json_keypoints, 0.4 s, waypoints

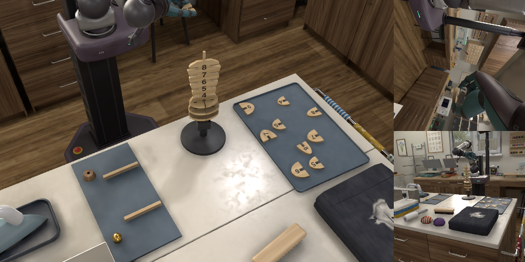R 446 168 1267, 10 88 -47, -99 15 7, 22, tips 14 24 125, 15 78 125, 6 44 66, -10 42 59, -22 41 54. Base. Camera 1370 -362 1950, -56 34 -75, 51 86 1
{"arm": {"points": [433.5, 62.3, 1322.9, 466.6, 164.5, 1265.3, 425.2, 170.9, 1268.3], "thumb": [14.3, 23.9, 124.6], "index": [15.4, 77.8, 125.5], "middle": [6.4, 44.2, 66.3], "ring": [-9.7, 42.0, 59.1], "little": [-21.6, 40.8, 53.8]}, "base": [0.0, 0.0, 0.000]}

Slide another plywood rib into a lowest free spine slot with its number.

{"arm": {"points": [435.4, 63.0, 1322.5, 460.7, 166.4, 1265.5, 434.6, 170.4, 1267.4], "thumb": [15.0, 30.1, 123.5], "index": [15.3, 72.2, 124.4], "middle": [6.4, 44.3, 65.6], "little": [-21.2, 40.8, 53.5]}, "base": [93.3, 4.2, 0.000]}
